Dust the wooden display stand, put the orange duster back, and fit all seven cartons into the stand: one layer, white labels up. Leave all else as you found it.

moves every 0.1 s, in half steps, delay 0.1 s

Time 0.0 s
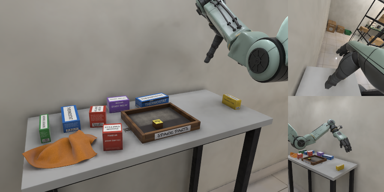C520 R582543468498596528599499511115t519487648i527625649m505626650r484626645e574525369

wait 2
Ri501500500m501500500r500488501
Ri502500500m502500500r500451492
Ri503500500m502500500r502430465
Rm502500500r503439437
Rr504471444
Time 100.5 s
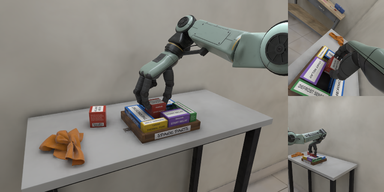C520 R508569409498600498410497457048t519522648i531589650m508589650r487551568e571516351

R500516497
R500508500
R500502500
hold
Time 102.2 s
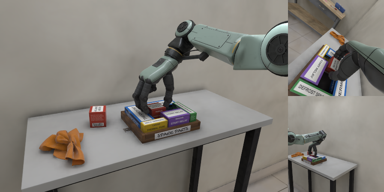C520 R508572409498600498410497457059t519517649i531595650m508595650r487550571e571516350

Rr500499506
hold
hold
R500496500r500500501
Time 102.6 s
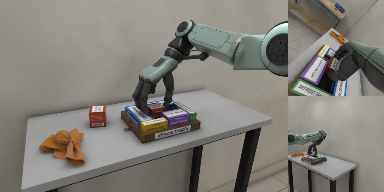C520 R508572409498600498410497457060t519516649i531595650m508595650r487549579e571516350

R500490500500502500500
R498474499500506500500
R493460499500508500500t500499500i500502500m500502500
R474462499500512500500t500498500i500503500m500503500
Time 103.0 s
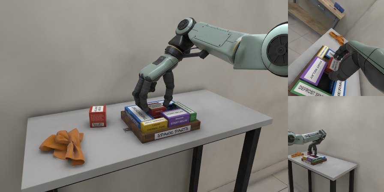C520 R508569409498600498409497459060t519516649i531595650m508595650r487549579e571517350

R453470500500514500500
R429484500500514500500
R411496500500514500500
R403500500502514501500
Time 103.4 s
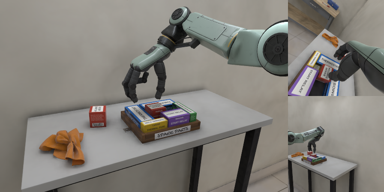C520 R498562409498600498405498468064t519515649i531598650m508598650r487549579e567515350

R403502500502514501500
R405502498502514501500
R405500498503514503500
R415502499503512503500
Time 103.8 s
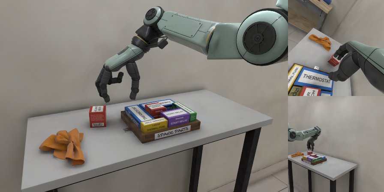C520 R476563409499600498402498479064t519515649i531598650m508598650r487549579e557511353

R430504499502510501500
R456506499502506501500
R479508500500504503500
R494506500
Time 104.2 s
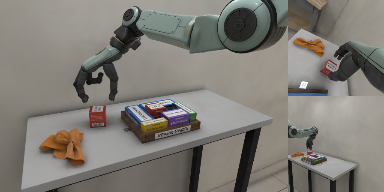C520 R461563409499600499401499486064t519515649i531598650m508598650r487549579e549506355

R500502500
R500500500502500501500
hold
hold
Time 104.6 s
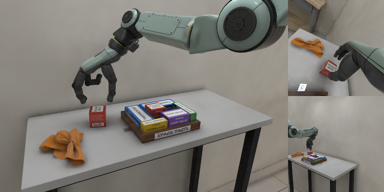C520 R460564409498600499401497487064t519515649i531598650m508598650r487549579e548506354

hold
R502506501
R500512500
R500522500
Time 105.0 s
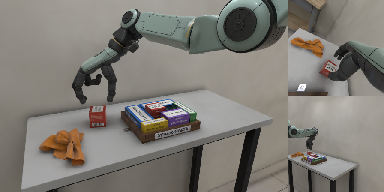C520 R460565409497600500401497487064t519515649i531598650m508598650r487549579e548506354

R500530500
R500534500
R500528500t500502500i500498500m500498500
R500518500t500506500i500495500m500495500
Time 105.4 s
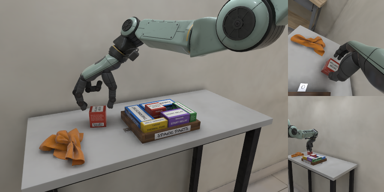C520 R460571409498600499401497487064t519515649i531598650m508598650r487549579e548505355

R500508500i500495500m500495500
Ri500495500m500495500
Rt500504500i500495500m500494500
Ri500495500m500494500
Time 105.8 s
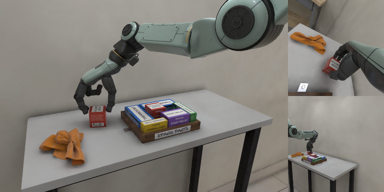C520 R460574409497600499401497487054t519520649i531593650m508593650r487549579e548505355

Rt500504500i500495500m500494500
Rt500501500i499500500m500499499
R502498501t501506499i499499500m500498499r500500498
R503492503500502500500t501511498i499497499m500496498r500500496
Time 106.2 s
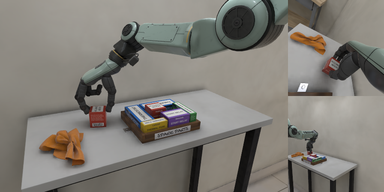C520 R460573409497600500401497487050t519520649i531589650m508589650r487549579e548505355

R508476509500508500500t501512498i500495499
R513462519500516500500t500512498i500494499m500493498r500500496
R521452528500524500500r500500497
R528452532500530500500r500500497
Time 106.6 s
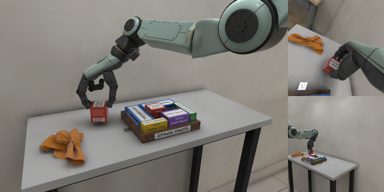C520 R461569411497600500400497493048t520522648i531590650m508589650r487549575e550507354

R535456532500534500500r500500497
R545464527498536499500
R553474518500534500500r500501497
R563482512501534498500
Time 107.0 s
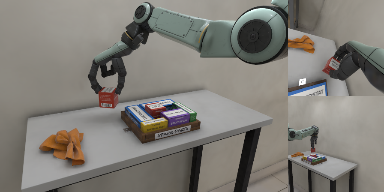C520 R469559418497600500402497519048t519522648i531589650m508589650r487549571e556511351

R569486508500534497500
R567488507498534499500r499501498
R567488507500534500500
R569488506501534498500
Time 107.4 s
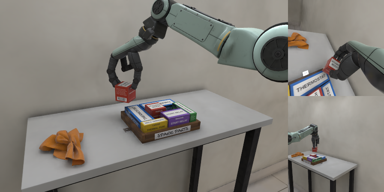C520 R484555420497600501410497545048t519522648i531589650m508589650r487550569e565518343

R567490501500534497500r500501499
R566492496498534499500
R564492489498534499500
R564494486500534497500
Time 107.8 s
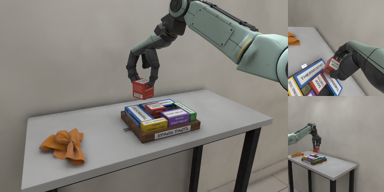C520 R499552421497600501426497567048t519522648i531589650m508589650r486551567e572522335

R563494485501534498500
R561496483501534498500
R555500484500530497500
R543504486498522499500
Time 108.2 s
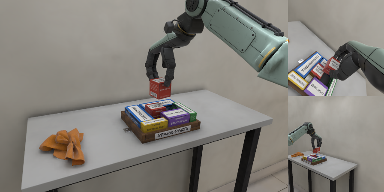C520 R514551417498600503446497584048t519522648i531589650m508589650r486551567e579526326

R525512492498514499500
R511520496
R503516500500502497500
R500512500
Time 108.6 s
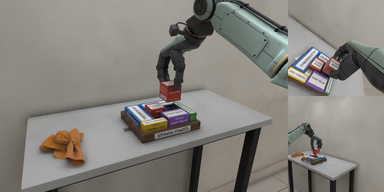C520 R520553415498600502457497590048t519522648i531589650m508589650r486551567e582527321

hold
R500504500
hold
R500500500
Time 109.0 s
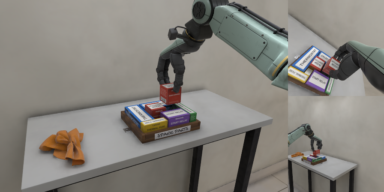C520 R520555415499600502457498590048t519522648i531589650m508589650r486551567e582527321

hold
hold
R500502500500500503500
R500504500
R500510500
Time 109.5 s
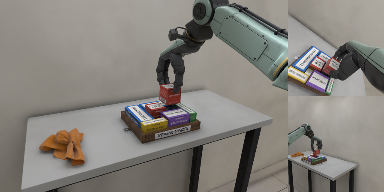C520 R520555416498600502457497590048t519522648i531589650m508589650r486551567e582527321

R498516499499498502500
R497518497
R498516499
R500514497
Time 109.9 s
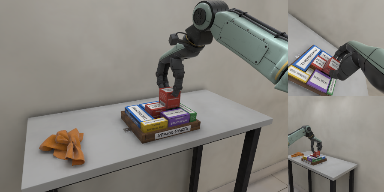C520 R520559415497600501456498590048t519522648i531589650m508589650r486551567e583527320

R503512497
R503514497
R501518498
R500524500
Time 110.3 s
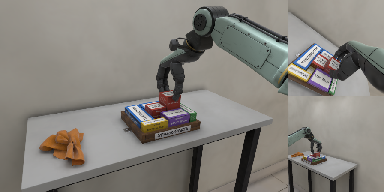C520 R520562415497600502456497590048t519522648i531589650m508589650r486551567e584527319

R499528502
R500528500
R500526500
R500518500
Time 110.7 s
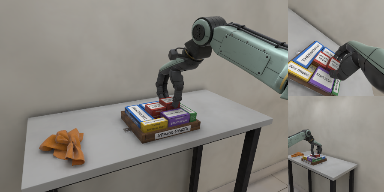C520 R520568415497600501456498590048t519522648i531589650m508589650r486551567e585527318

R500508500
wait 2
R500504500t500506500i500497500m500497500
Rt500501500i500500501m500499500
Rt500499500i500501500m500501500
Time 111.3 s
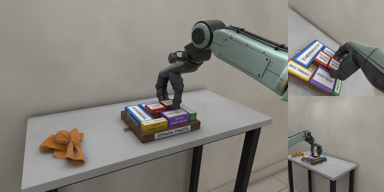C520 R520570415497600501456498590048t519522648i531589650m508589650r486551567e585527318

hold
Rt500499500i500501499m500501499
Rt500498500i500501500
Rt500495500i500504500m500504500
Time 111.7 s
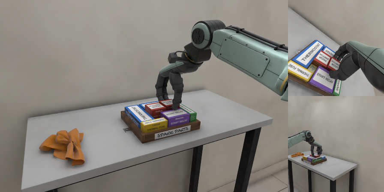C520 R520570415497600501456498590051t519521648i531591650m508591650r486551567e585527318

Rt500494500i500504500m500504500
Rt500493500i500502500
Rt500493500m500501500
hold
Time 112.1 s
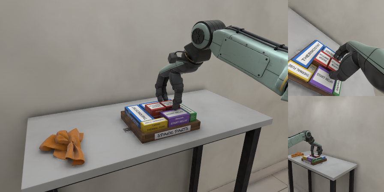C520 R520570415497600501456498590057t519518648i531595650m508595650r486551567e585527318

hold
hold
R501500498
R501494498
R500482497503502500500t500499501
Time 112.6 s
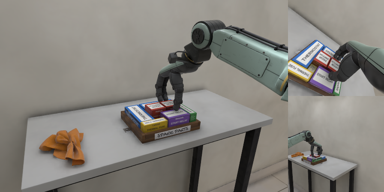C520 R520570415497600501456498590061t519514648i531595650m508595650r486551567e585527318

R500468494504504501500i500503500m500503500r500498504
R500460487509508505500t500498500i500506500m500506500r500497507
R500456479513514506500t500494500i500510500m500509500r501497508
R498460472519520505500i500508500m500508500r500499507
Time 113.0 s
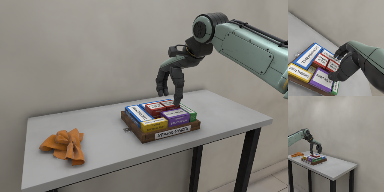C520 R520563414496600505460493591065t519513649i531597650m508598650r486549571e586528315

R494464466522522505500r500500505
R494466464522524505500i500502500r500500504
R494466466522524505500r500500502
R494466466523522504500
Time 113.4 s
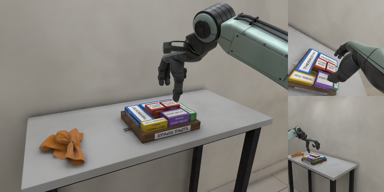C520 R519555407494597522476477594079t519507649i531605650m508606650r486548579e591528307

R494466466524522502500
R494466466524524502500
R492466467526524501500
R492468467524524499500
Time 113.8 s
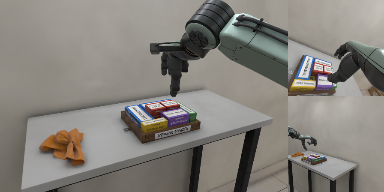C520 R518546401496591541494459591079t519507649i531605650m508606650r486548579e596528304

R493468468523522498500
R492472472518520497500
R492478478514516496500
R496486486508510496500
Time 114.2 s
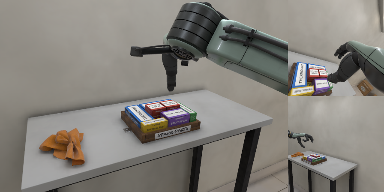C520 R517538394505582556509443582079t519507649i531605650m508606650r486548579e594528306

R500494494504506498500
hold
hold
hold
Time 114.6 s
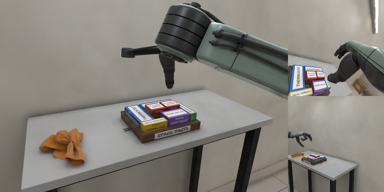C520 R517536392509579560512439579079t519507649i531605650m508606650r486548579e592528307

hold
hold
hold
hold
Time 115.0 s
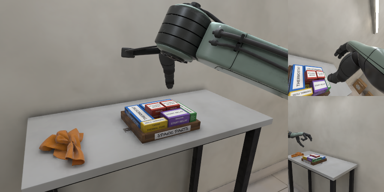C520 R517536392509580560512439579079t519507649i531605650m508606650r486548579e592528307

hold
hold
hold
hold
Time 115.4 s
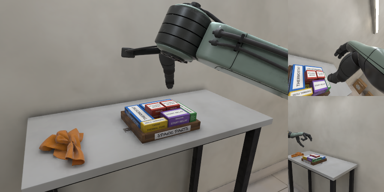C520 R517536392509580560512440579079t519507649i531605650m508606650r486548579e592528307

done
